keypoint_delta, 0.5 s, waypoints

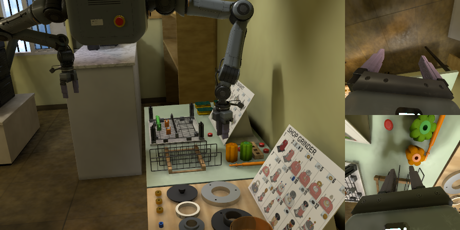R 206 620 1428, 0 100 0, 42 0 -91, 36. L -587 491 1788, 0 100 0, 30 0 95, 94. Base. Camera 742, -2 34 94, 100 4 0

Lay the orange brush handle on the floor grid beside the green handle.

R609512418520500504482499494 L500500500 B500500500
